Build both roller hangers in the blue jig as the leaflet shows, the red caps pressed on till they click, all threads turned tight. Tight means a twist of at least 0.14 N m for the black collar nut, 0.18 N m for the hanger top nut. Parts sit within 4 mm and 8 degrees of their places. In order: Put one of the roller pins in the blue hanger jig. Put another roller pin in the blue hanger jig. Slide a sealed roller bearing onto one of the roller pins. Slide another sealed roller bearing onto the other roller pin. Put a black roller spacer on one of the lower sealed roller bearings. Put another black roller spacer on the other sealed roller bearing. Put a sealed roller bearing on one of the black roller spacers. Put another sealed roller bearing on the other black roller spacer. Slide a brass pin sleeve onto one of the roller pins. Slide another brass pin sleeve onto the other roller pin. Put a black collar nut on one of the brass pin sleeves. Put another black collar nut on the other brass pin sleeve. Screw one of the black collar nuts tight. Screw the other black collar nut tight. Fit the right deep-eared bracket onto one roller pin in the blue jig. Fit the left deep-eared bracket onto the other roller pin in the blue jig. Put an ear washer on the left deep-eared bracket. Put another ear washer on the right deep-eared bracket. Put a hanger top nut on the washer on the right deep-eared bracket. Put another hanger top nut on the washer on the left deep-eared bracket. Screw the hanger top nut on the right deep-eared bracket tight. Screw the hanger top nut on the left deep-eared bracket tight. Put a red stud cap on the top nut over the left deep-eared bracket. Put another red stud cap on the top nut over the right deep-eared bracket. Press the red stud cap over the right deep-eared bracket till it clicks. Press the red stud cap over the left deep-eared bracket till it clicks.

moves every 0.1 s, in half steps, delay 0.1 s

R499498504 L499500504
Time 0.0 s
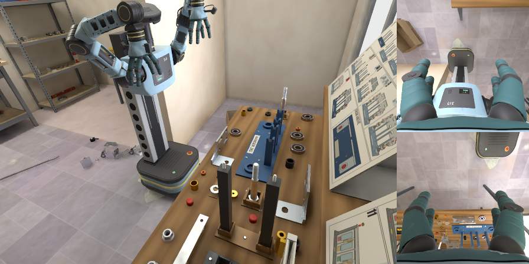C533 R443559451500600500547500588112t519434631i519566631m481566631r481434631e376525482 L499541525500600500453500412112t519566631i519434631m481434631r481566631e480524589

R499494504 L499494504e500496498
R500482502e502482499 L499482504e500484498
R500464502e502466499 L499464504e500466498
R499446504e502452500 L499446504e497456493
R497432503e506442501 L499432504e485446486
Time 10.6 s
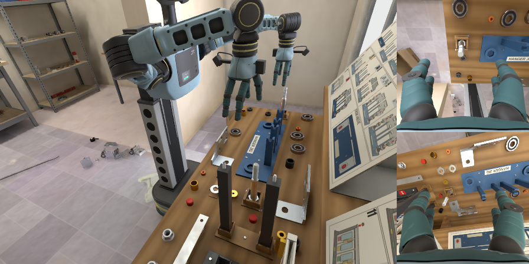C533 R525564382500600500561500580112t519434631i519566631m481566631r481434631e450526387 L586583478499600500455500411112t519566631i519434631m481434631r481566631e564537552

hold
hold
R501504494t500503500i500497500m500497500r500503500 Lt500497500i500504500m500504500r500496500
R502504492t500512500i500488500m500488500r500512500 L500498500t500488500i500512500m500512500r500488500
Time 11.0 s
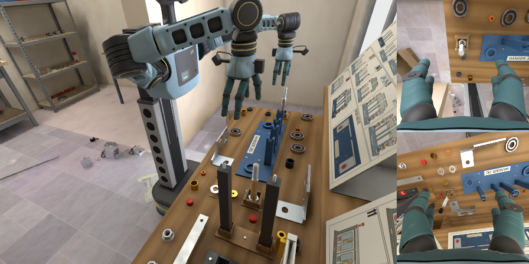C533 R524564383500600500561500580112t519434631i519566631m481566631r481434631e450526388 L585583479500600500455500411112t519566631i519434631m481434631r481566631e564537552

R501506488t500512500 Lt500488500i500512500m500512500r500488500
R502508484t500511500i500489500m500489500r500511500 L500496500t500489500i500511500m500511500r500489500
R503512478t500511499i500490499m500490499r500510499 L500496500t500489500i500511500m500511500r500489500
R506514473t500511500i500489500m500489500r500511500 L500496498t500489500i500511500m500511500r500489500
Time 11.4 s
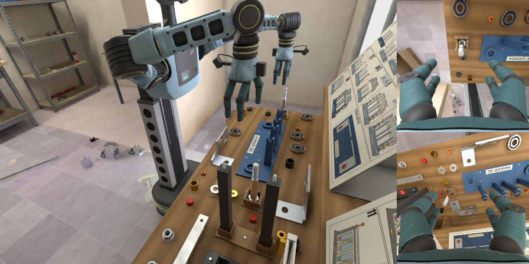C533 R525565380500600500561500580088t519448631i519553631m481553631r481447631e450527387 L586583478500600500455500411089t519552631i519447631m481447631r481553631e564537551

R508516467t500511500i500489500m500489500r500511500 L500496498t500489500i500511500m500511500r500489500
R506518464t500512500i500488500m500488500r500512500 L500496498t500489500i500511500m500511500r500489500
R508522459t500512500i500489500m500489500r500511500 L500496498t500489500i500511500m500511500r500489500
R508524455t500512500i500489500m500489500r500511500 L500496498t500489500i500511500m500511500r500489500
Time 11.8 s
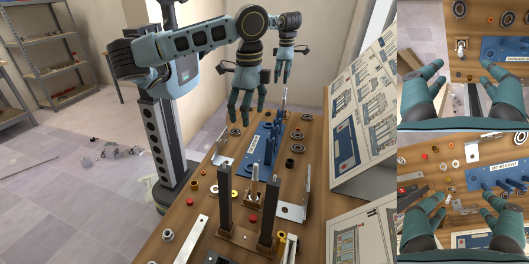C533 R526568374500600500561500580061t519463631i519540631m481540631r481460631e452528387 L586583478500600500455500411062t519538631i519460631m481460631r481540631e564537551

R509526451t500511500i500488500m500488500r500512500 L502496499t500488500i500512500m500512500r500488500
R510528449t500505500i500489500m500489500r500511500 L503496497t500495500i500511500m500511500r500489500
R510528449t500504500i500494500m500494500r500506500 L503498497500502500500t500495500i500506500m500506500r500494500
R510528449i500498499m500498499r500502499 Lt500497499i500504499m500504499r500496499
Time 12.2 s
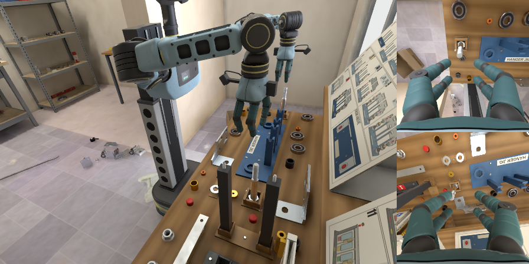C533 R528572366500600500561500580037t519474631i519527631m481527631r481473631e455530387 L586582477500600500455500411038t519527632i519473632m481473632r481527632e564537550

R509528451t500507499i500493498m500493498r500507498 L500502498t500490498i500511497m500511497r500489497
R509528453t500501500i500498500m500498500r500502500 L500502500t500499500i500502500m500502500r500498500
R508526457 L500504500
R509524461
